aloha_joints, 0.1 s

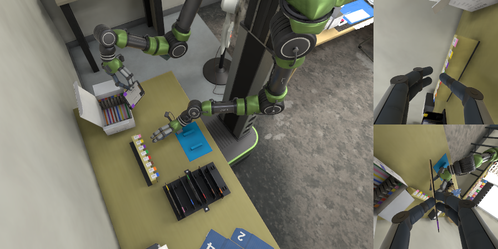R joints 8 17 109 20 -111 -128, 526 -155 1054, -20 70 -68, -67 40 62, 0, tips 0 -8 144, 12 6 146, -12 6 146. L joints -35 -13 95 -34 -42 59, 537 58 891, 100 4 -2, -1 -15 -99, 13, tips 0 16 146, 12 -14 147, -12 -14 147. Torso joints 682. Base. Camera 673 537 1963, -25 -38 -89, -84 55 0
[-0.604, -0.236, 1.665, -0.602, -0.726, 1.028, 0.10, 0.000, 0.016, 0.146, 0.012, -0.014, 0.147, -0.012, -0.014, 0.147, 0.139, 0.305, 1.902, 0.342, -1.935, -2.241, 0.00, 0.000, -0.008, 0.144, 0.012, 0.006, 0.146, -0.012, 0.006, 0.146, 0.682, 0.000, 0.000, 0.000]

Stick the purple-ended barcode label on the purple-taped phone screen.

[-0.602, -0.163, 1.542, -0.690, -0.745, 1.044, 0.10, 0.000, 0.016, 0.146, 0.012, -0.015, 0.147, -0.012, -0.014, 0.147, 0.140, 0.306, 1.901, 0.343, -1.935, -2.241, 0.00, 0.000, 0.006, 0.137, 0.012, -0.005, 0.141, -0.012, -0.006, 0.140, 0.682, 0.000, 0.000, 0.000]
